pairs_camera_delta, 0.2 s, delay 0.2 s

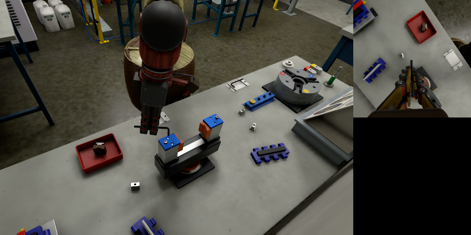R -73 25 574, -18 66 73, 2 -74 67, 3. Camera 692, 7 -68 -73

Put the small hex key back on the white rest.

position x=+61 y=-17 z=+15 rotation rx=+6.8 ry=-26.4 rz=-33.5 grip=-3
